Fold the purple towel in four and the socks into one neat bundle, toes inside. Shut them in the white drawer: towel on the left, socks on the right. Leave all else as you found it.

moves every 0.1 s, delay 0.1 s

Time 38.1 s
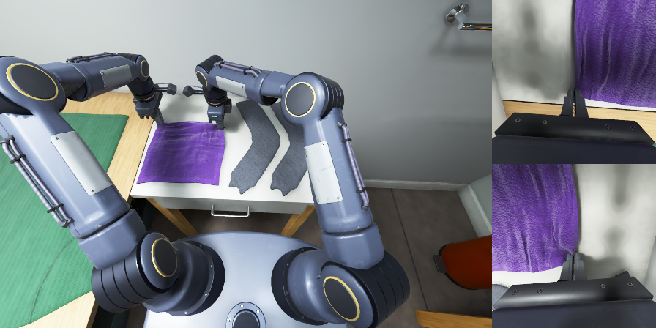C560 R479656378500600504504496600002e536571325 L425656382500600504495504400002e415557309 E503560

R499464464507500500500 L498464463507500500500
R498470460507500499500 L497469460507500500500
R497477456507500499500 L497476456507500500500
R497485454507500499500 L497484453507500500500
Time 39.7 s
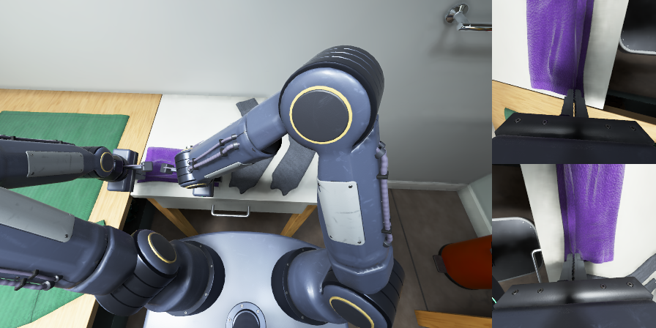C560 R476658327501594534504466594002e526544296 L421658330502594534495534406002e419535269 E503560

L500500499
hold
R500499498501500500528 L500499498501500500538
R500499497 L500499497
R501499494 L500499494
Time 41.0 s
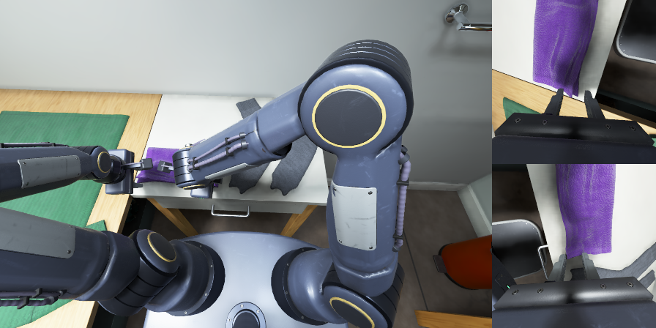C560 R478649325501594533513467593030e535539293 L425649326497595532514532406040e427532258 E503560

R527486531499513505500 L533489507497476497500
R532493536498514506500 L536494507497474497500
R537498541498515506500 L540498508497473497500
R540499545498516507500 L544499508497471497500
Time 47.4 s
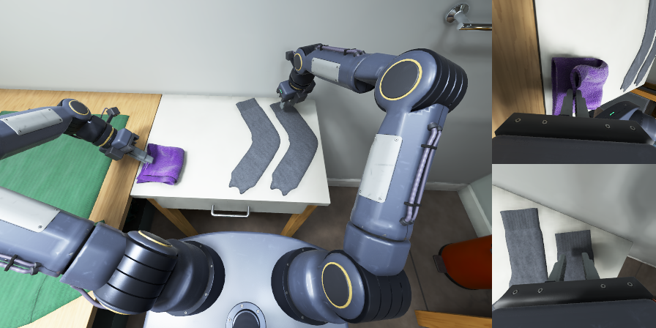C560 R540652400491597523591499541030e570560319 L425656341556583494582444493004e390561280 E503560

hold
hold
hold
hold
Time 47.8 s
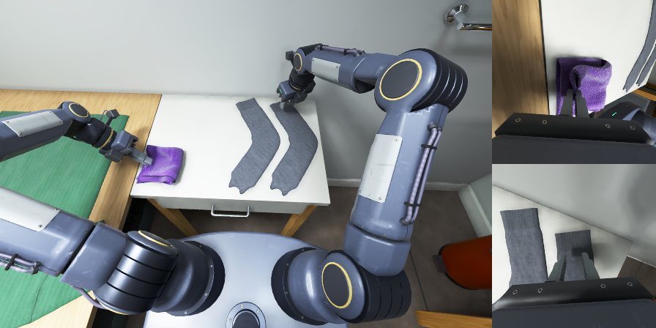C560 R540652400491597523591499541030e570560319 L425656341556583494583444493004e390561280 E503560

L502498500
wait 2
L501499499
hold
L501499499500500500532
L499499499
L497498499
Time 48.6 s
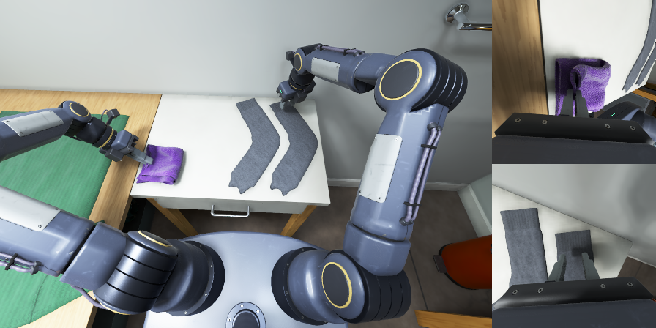C560 R540652400491597523591499541030e570560319 L425656341555583494583444493006e390561281 E503560

L493497500500500499500
L490496500
L489494500
L491491500
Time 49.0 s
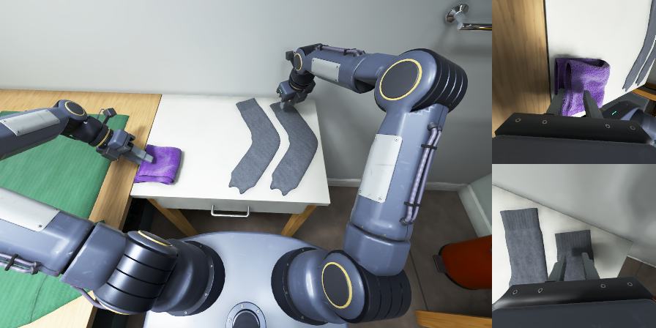C560 R540652400491597523591499541030e570560319 L422655341556583494582444493036e390561280 E503560

L489485500
L490480500
L501475499499496502500
L517473498498492504500
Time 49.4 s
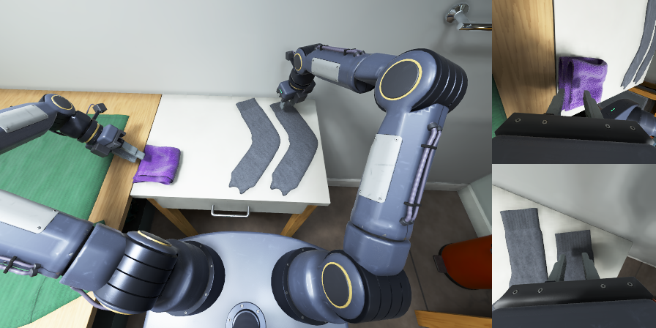C560 R540652400491597523591499541030e570560319 L418649341556583495582444493036e392557278 E503560

L537477496497489506500e524472490
L552485494497487507500e527473492
L560493493496486508500e528475496
L563497492496485508500e527479500
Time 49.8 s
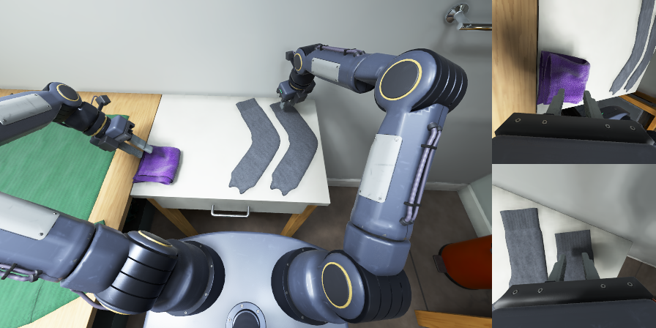C560 R540652400491597523591499541030e570560319 L434641340549587500587451510036e403546274 E503560

L564499492496485508500e524484504
L564499491496484508500e521489509
L563499492496484508500
L564499492496484508500
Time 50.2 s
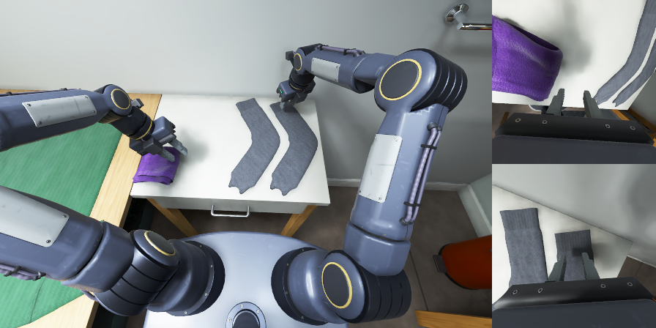C560 R540652400491597523591499541030e569560319 L460641337537593504588463531036e413540278 E503560

L565499492496484508500
L564499492497484508500
L565499491497484508500
L564498491496484507500
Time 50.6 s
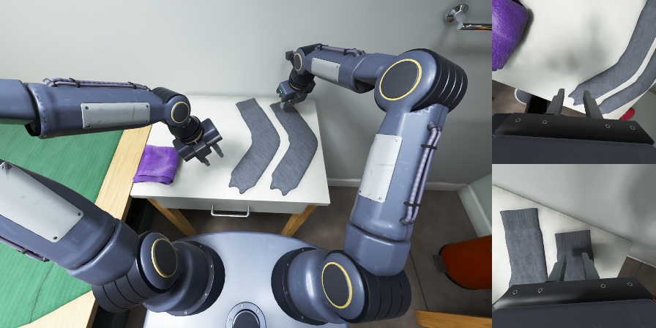C560 R540652400491597523591499541030e569560319 L486641334525597506582476552036e424540291 E503560

L564498491496484507500e548505539
L565499490496484508500e555507537
L564505490496484508500e561510533
L559512491496485507500e564513527
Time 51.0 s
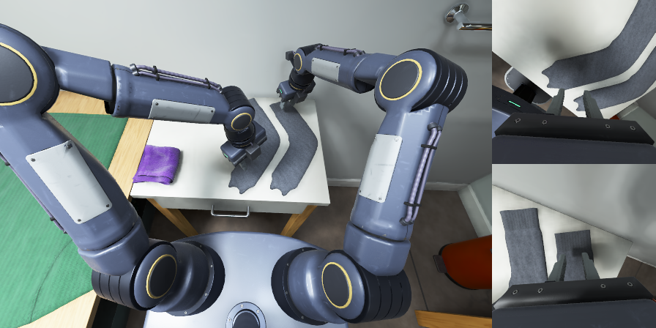C560 R540652400491597523591499541030e569560319 L512641331512599504570489570036e446542306 E503560

L548522492497486507500e559517522
L536528493498488506500
L523527496498491504500
L514520497499494502500
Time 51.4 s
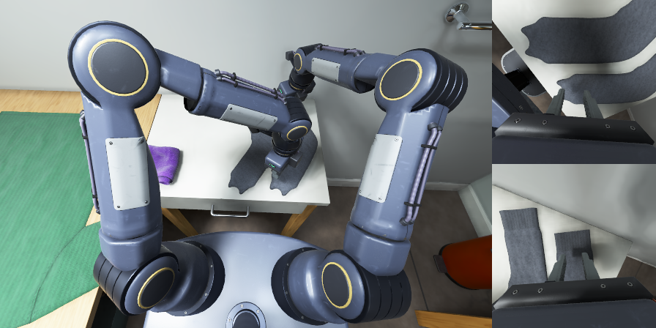C560 R540652400491597523591499541030e569560319 L531650328502600501557498582036e467549314 E503560

L507511498499496501500
hold
L499500499
hold
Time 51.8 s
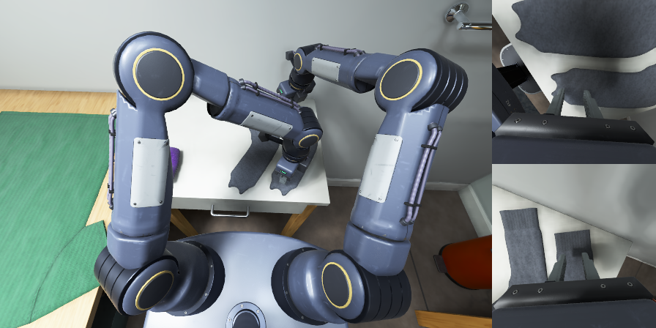C560 R540652400491597523591499541030e569560319 L534654328500600499553501585036e471551315 E503560

R499500499 L499500500
R499507499 L499505500
R499515499 L498511499
R500519499 L498513499501501500500
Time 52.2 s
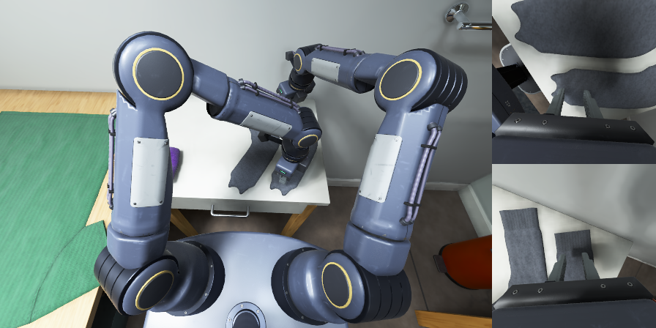C560 R540654400491597523591499541030e569562320 L533656328500600499553500585036e471552315 E503560

R500517499 L499512500
R500513499 L499509499
R500509499 L498507499
L499503499
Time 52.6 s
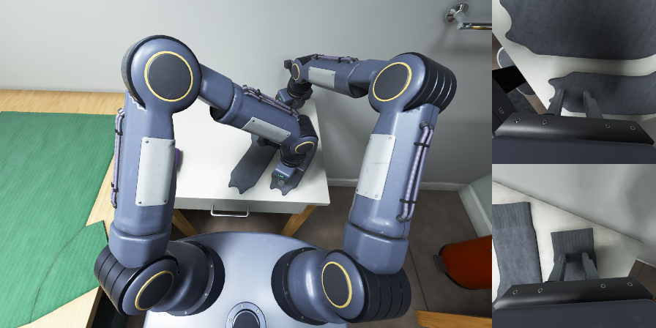C560 R540660400490597523591499541030e569564322 L533661328500600500554500584036e473553316 E503560

hold
hold
R500504499499500500490 L502503504500500500490
R500504499500500500490 L504503508500500500490
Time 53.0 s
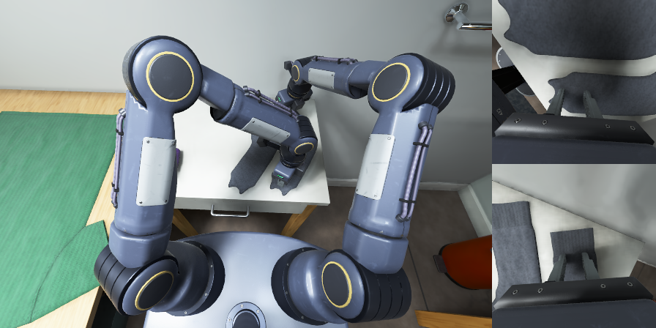C560 R540660400490597523591499541030e569564322 L533661329500600500554499584036e473553317 E503560

R500504499500500500490 L505503509500500500490
L503504506500500500490
L501503502500500500490
R500504499500500499490 L500503501500500500490
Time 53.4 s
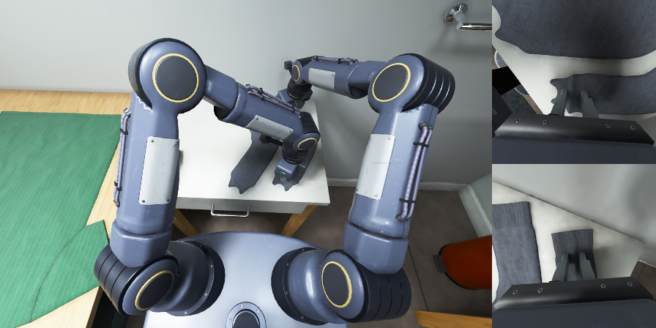C560 R540660400490597524591499541021e569564323 L535661331501600500554500584026e474554318 E503560

R500504499500500499490 L499503500500500500490
R500504499499500500494 L499503499500500501490
R501504499499500500495 L498503499500500501492
R500502498 L498502499
